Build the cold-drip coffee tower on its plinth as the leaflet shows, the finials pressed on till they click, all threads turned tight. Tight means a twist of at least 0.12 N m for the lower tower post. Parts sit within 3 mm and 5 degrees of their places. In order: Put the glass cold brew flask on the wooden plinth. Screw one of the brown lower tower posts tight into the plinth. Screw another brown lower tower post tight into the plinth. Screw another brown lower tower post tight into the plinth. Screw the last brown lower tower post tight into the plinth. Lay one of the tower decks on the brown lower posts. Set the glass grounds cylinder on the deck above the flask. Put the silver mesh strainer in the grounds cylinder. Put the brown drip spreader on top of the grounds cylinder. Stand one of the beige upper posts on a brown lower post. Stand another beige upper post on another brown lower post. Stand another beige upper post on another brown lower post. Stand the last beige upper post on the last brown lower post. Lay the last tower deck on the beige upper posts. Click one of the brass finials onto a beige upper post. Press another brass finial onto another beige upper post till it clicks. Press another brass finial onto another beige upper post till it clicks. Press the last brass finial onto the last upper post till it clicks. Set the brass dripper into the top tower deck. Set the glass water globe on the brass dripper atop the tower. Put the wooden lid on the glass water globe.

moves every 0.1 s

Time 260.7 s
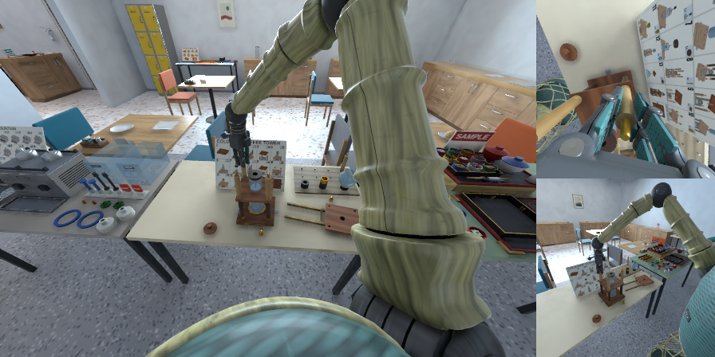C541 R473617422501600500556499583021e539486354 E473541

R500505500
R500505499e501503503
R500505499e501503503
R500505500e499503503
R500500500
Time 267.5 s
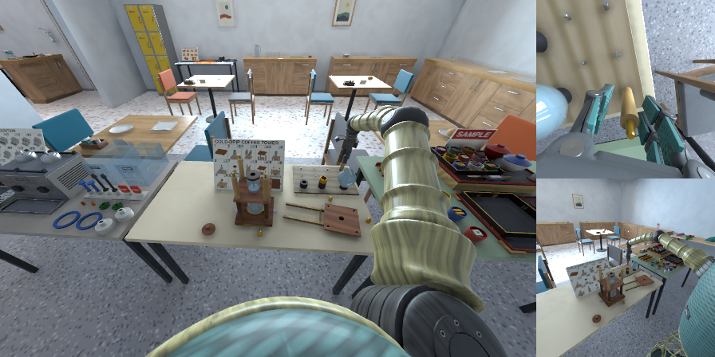C541 R623659484500600500556500583050e599554373 E473541

hold
hold
R498500498
hold
R499500499
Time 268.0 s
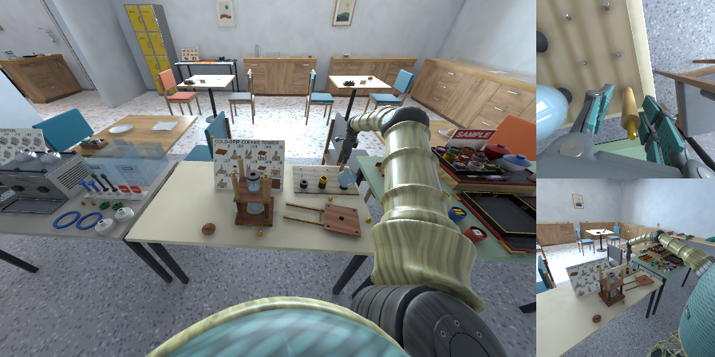C541 R623659484500600500556500583050e599553373 E473541

R503500500
R505500502
R503499501
hold
hold
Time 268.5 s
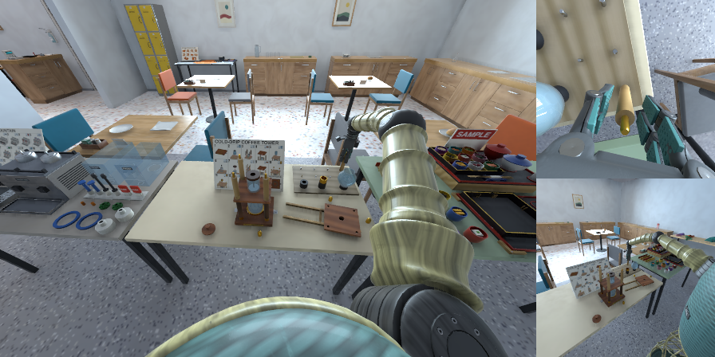C541 R624659485500600500556500583050e599556373 E473541

R498500497500500500460
R498499497500500500460
R498499498500500500460
R498499498500500500462
hold
hold
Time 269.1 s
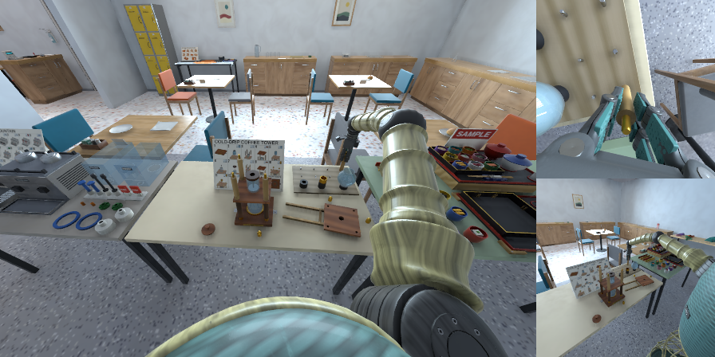C541 R624659485500600500556500583020e598556373 E473541

R498498497
R498493497
R499486498
R498477498
R498472498
